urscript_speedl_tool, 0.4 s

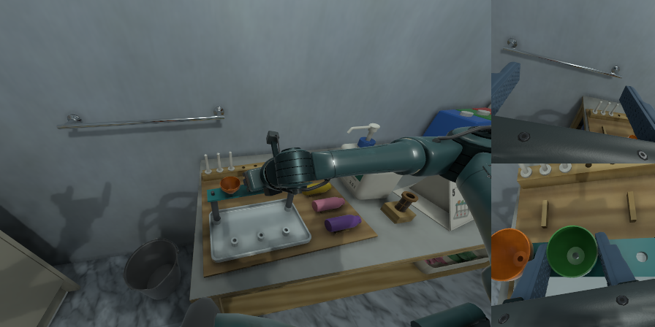R 29 334 379, -27 70 66, 93 0 37, 48. L -368 -12 135, -10 17 98, 99 -7 11, 110. Base. Head -12 36. Camera 513, 0 59 81, 100 0 0

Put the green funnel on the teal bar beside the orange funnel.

speedl(in_tool([-0.016, 0.000, 0.016, 0.00, 0.00, 0.00]), a=5) # right
rq_move(152) # right
speedl(in_tool([0.000, 0.000, 0.000, 0.00, 0.00, 0.00]), a=5) # left
rq_move(0) # left
set_base([0.000, 0.000, 0.000])
set_head([0.00, 0.00])
